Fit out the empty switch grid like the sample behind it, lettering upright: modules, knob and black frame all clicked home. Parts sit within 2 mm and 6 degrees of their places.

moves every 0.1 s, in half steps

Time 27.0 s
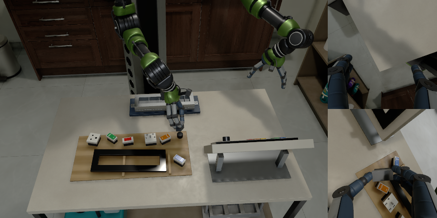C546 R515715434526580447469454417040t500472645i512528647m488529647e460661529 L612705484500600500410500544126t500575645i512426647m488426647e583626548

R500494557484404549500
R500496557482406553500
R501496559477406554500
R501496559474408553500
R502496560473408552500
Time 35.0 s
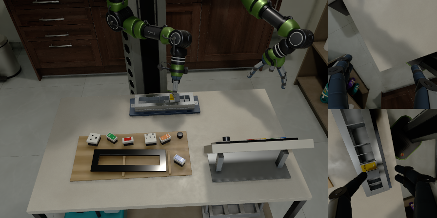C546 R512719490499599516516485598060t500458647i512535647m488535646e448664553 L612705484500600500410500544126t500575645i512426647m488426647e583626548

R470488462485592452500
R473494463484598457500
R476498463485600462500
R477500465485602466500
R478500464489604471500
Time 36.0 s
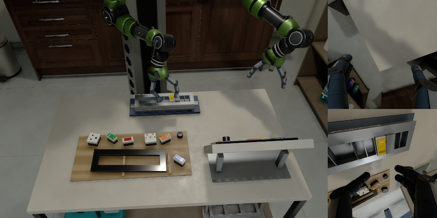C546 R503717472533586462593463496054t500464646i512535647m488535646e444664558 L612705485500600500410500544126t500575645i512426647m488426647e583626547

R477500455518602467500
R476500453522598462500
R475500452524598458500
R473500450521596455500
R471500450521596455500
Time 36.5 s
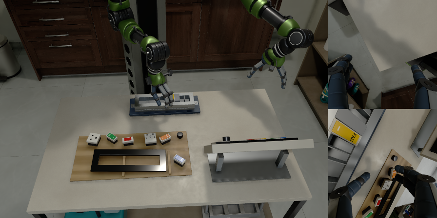C546 R498718461525585454551448431054t500464646i512535647m488535646e451664551 L612705485500600500410500544126t500575645i512426647m488426647e583626548

R472500448520596453500
R472500448519596451500
R472500448517596453500
R472502448517596455500
R474502447519598459500
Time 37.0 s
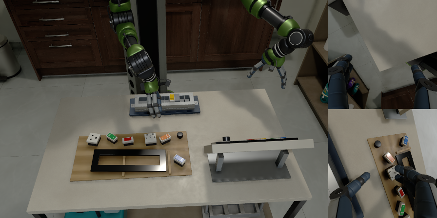C546 R492718450520584450474456414054t500464646i512535647m488535646e452664546 L612705485500600500410500544126t500575645i512426647m488426647e583626548

R474502447524600465500
R474504447533600474500
R476506446540596481500
R476512446552592487500
R476516446563584491500
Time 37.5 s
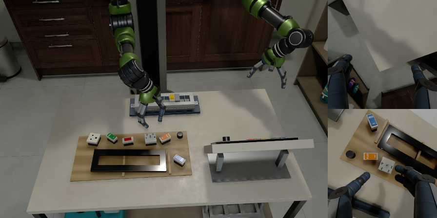C546 R487720438503594465415484450054t500464646i512535647m488535646e454663534 L612705485500600500410500544126t500575645i512426647m488426647e583626548

R480520453571572495500
R485524462570556498500
R489522478557540500500
R493518490540524501500
R497514500523512501500
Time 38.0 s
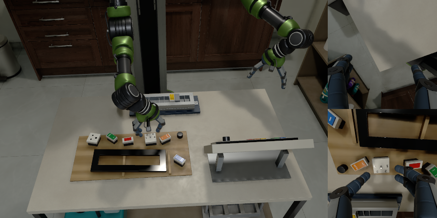C546 R484725430498599511401500485054t500464646i512535647m488535646e456653507 L612705484500600500410500544126t500575645i512426647m488426647e583626548

R500514503
R500512503
R500508503
hold
hold
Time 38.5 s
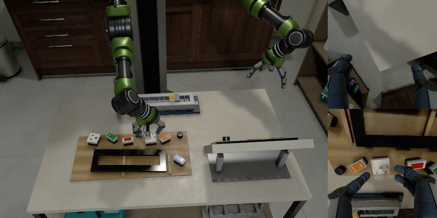C546 R483728431498599515401500487054t500464646i512535647m488535646e456651503 L612705484500600500410500544126t500575645i512426647m488426647e583626548

hold
hold
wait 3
R502498503
hold
hold
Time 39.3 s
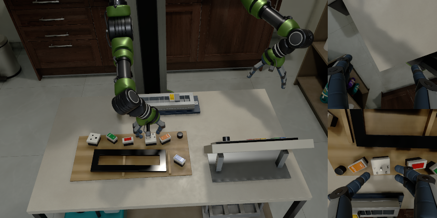C546 R484728431498599515401500487054t500464646i512535647m488535646e457651504 L612705484500600500410500544126t500575645i512426647m488426647e583626548

hold
R502510506
R505522506500502500500
R505530506
R504530505
R501524504
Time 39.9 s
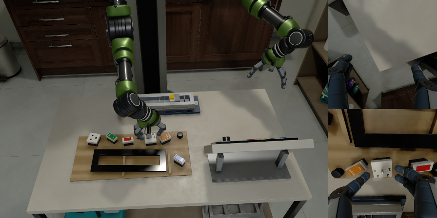C546 R484732431498599516401500488054t500464646i512535647m488535646e457651503 L612705484500600500410500544126t500575645i512426647m488426647e583626548

R500518503
R500508503
hold
hold
Rt500505499i500496500m500496500
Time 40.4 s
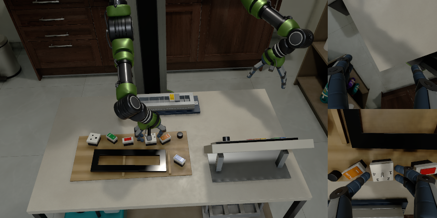C546 R484735431498599515401500488054t500464646i512535647m488535646e457650502 L612705484500600500410500544126t500575645i512426647m488426647e583626548

Ri500495500
Rt500505500i500495500m500495501
Rt500505500i500495500m500496500
Rt500501500i500495500m500495500
Rt500504499i500497499m500497499
Rt500513497i500490498m500490498
R500494503t500523493i500484496m500484496
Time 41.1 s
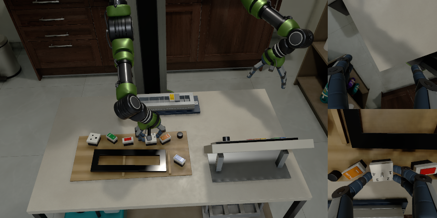C546 R484735431498599515401500488042t500470645i512530647m488530646e457650502 L612705484500600500410500544126t500575645i512426647m488426647e583626548

R500476503t500524492i500482495m500482495
R501454504496498501500t500524492i500480495m500480495
R499436513481488501500t500523492
R498428524464476504500
R497436537443458507500
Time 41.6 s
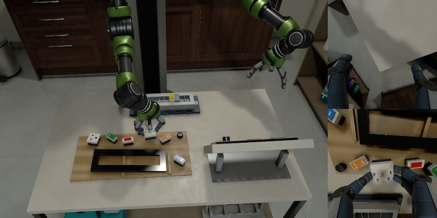C546 R484724433496600502402497480041t500471645i512530647m488530646e456655511 L612705484500600500410500544126t500575645i512426647m488426647e583626548

R496448545429442507500
R495462551429428507500
R490470551434418511500
R490476551447410516500
R490482554459404522500
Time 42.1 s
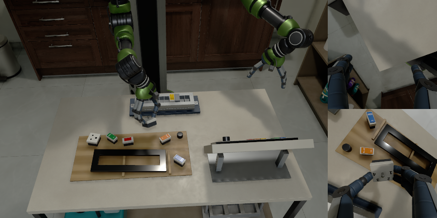C546 R482717442504589454428471437041t500471645i512530647m488530646e453664540 L612705485500600500410500544126t500575645i512426647m488426647e583626548

R490486554471402528500
R491490556479402535500
R491492556486404542500
R491494559488406548500
R490496557489408553500
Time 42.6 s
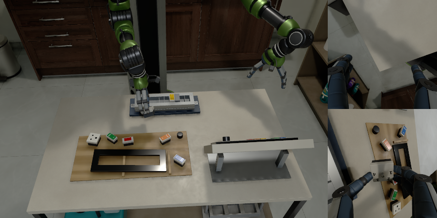C546 R480715454516584449498448414041t500471645i512530647m488530646e451664550 L612705485500600500410500544126t500575645i512426647m488426647e583626548

R490498557487408554500
R491496556487408554500
R491496559486408552500
R489498560490408551500
R489498563495406551500
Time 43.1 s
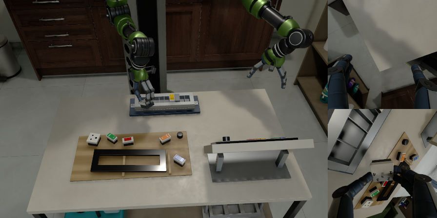C546 R478714466517586452570455445041t500471645i512530647m488530646e446664561 L612705485500600500410500544126t500575645i512426647m488426647e583626548

R490500561508408549500
R490500561520410547500
R491504556531420546500
R492506550536432543500
R495510538532452534500
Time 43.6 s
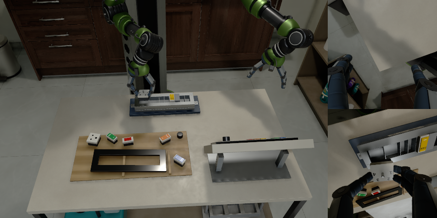C546 R476716479508597477599490494041t500471645i512530647m488530647e442663564 L612705485500600500410500544126t500575645i512426647m488426647e583626547

R497514527524468522500
R496514515
R497516510
R498512504501498502500
R500510503
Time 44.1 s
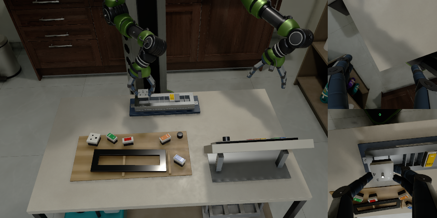C546 R475719481503599485600498504041t500471645i512530647m488530647e443663563 L612705485500600500410500544126t500575645i512426647m488426647e583626548

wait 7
R498500501
hold
hold
hold
R497508502497500500500
R497518502494500499500
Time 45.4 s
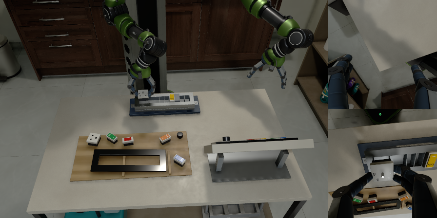C546 R475720481503599485600498504041t500471645i512530647m488530647e443663562 L612705485500600500410500544126t500575645i512426647m488426647e583626547

R495526504
R498526504
R500524503
R501522502
Rt500522493i500479494m500480494
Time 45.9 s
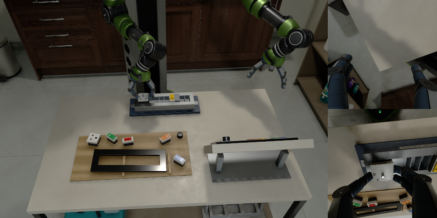C546 R475725481503598483600498504041t500472645i512530647m488530647e442663563 L612705485500600500410500544126t500575645i512426647m488426647e583626547

R498506501
R498500501
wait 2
Rt500511498i500489498m500490498
R498498501t500501500i500499500m500499500
Rt500499500i500501500m500501500
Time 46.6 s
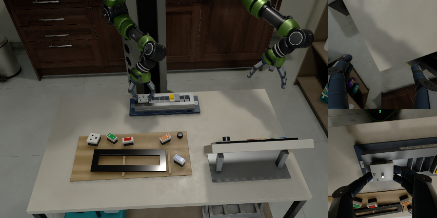C546 R475726481503598483600498504044t500470645i512531647m488531647e442663563 L612705485500600500410500544126t500575645i512426647m488426647e583626547

R498496501t500498500i500503500m500503500
R498486501t500497500i500503500m500503500
R500474500499500498500t500494500i500506500m500506500
R504462502500500493500t500494500i500504500m500504500
R510458503501500484500
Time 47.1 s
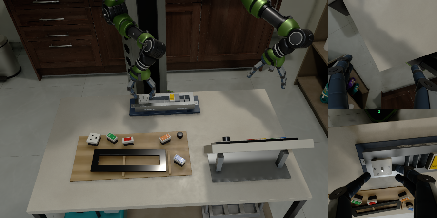C546 R475722481505598483600495504055t500464645i512536647m488536647e442663564 L612705485500600500410500544126t500575645i512426647m488426647e583626547

R521468505501500477500
R531482505500500473500
R529498506501500477500
R519508506
R508514504
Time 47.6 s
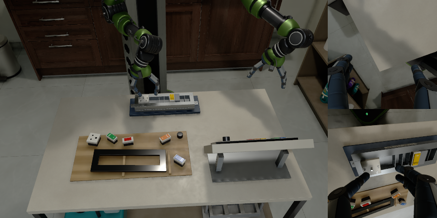C546 R481720482520597484598480504057t500463645i512537647m488537647e441663566 L612705485500600500410500544126t500575645i512426647m488426647e583626547

R501520502
R497524502
R494526502
R492526503499500498500
R492528506t500498501
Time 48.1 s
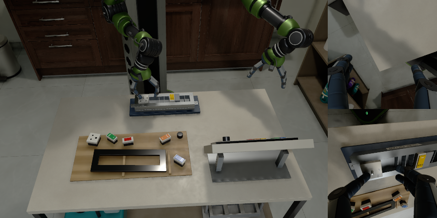C546 R480723482520597483598481504054t500465644i512537647m488537647e441662566 L612705485500600500410500544126t500575645i512426647m488426647e583626547

R494528505
Rt500495503
R501526504t500492503
Rt500490503
Rt500489503
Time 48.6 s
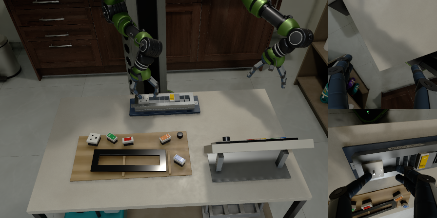C546 R479724482518597482598483504052t500468644i512537647m488537647e441662566 L612705485500600500410500544126t500575645i512426647m488426647e584625547

R501522504t500486503i500502500m500502500
R504504502t500482503i500504500m500504500
R507484500t500481503
R508472494495508489500t500481502
R507464482485518483500t500485500
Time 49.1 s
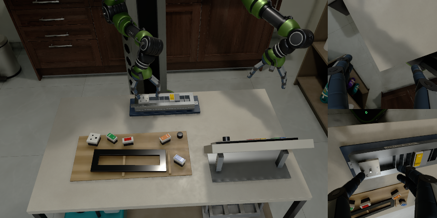C546 R481721481521596481598480502073t500450647i512540647m488540647e441663566 L612706484500600500410500544126t500575645i512426647m488426647e583626547

R515466462471538474500t500501499
R526474437462558468500t500509499
R534486418467578465500t500510499
R539494407480590463500
R539500405501596460500
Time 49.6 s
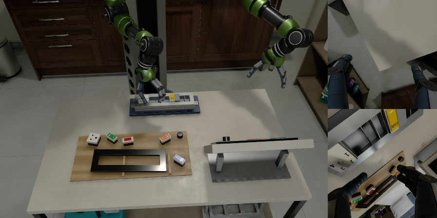C546 R488717466524583451581454463066t500458645i512540647m488540647e444663563 L612705485500600500410500544126t500575645i512426647m488426647e583626547

R536502407515594457500
R534500411523592451500
R531500413526588447500
R532498415523588444500
R530500416522588445500
